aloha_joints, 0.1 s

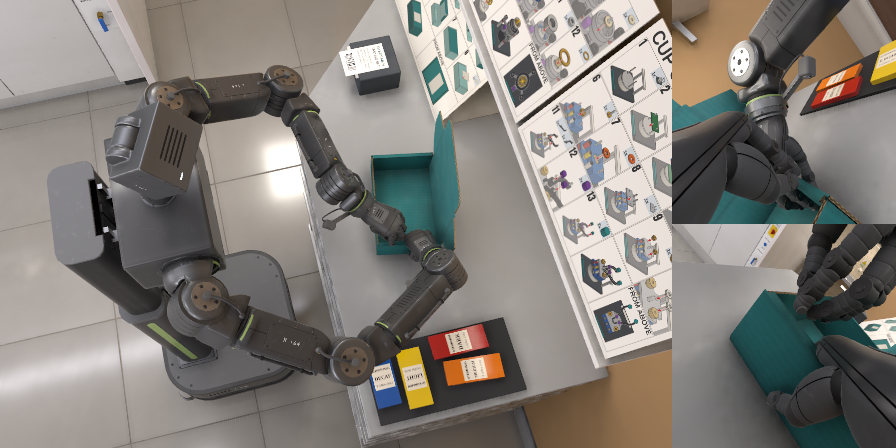R joints 62 34 -70 69 108 -71 -76, 542 -117 18, -1 9 -100, -17 98 9, 3, tips 16 37 102, 19 55 108, 3 50 107, -13 43 99, -22 43 90. L joints 57 21 -76 109 22 -58 47, 494 -102 96, 25 -23 -94, -69 64 -34, 0, tips 12 -34 104, 18 -41 105, 3 -41 105, -11 -42 102, -23 -44 92. Torso joints 765. Base. Camera 261 -554 1534, 8 34 -94, 97 -25 -1
[1.000, 0.363, -1.326, 1.911, 0.388, -1.006, 0.826, 0.00, 0.012, -0.034, 0.104, 0.018, -0.041, 0.105, 0.003, -0.041, 0.105, -0.011, -0.042, 0.102, -0.023, -0.044, 0.092, 1.078, 0.588, -1.227, 1.211, 1.884, -1.237, -1.334, 0.04, 0.016, 0.037, 0.102, 0.019, 0.055, 0.108, 0.003, 0.050, 0.107, -0.013, 0.043, 0.099, -0.022, 0.043, 0.090, 0.765, 0.000, 0.000, 0.000]

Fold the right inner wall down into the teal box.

[1.007, 0.374, -1.326, 1.908, 0.411, -0.984, 0.807, 0.00, 0.012, -0.038, 0.103, 0.019, -0.041, 0.105, 0.003, -0.040, 0.105, -0.011, -0.043, 0.102, -0.023, -0.044, 0.092, 1.112, 0.551, -1.262, 1.160, 1.885, -1.291, -1.382, 0.00, 0.017, 0.064, 0.084, 0.019, 0.046, 0.106, 0.003, 0.046, 0.106, -0.011, 0.037, 0.096, -0.023, 0.043, 0.090, 0.766, 0.000, 0.000, 0.000]
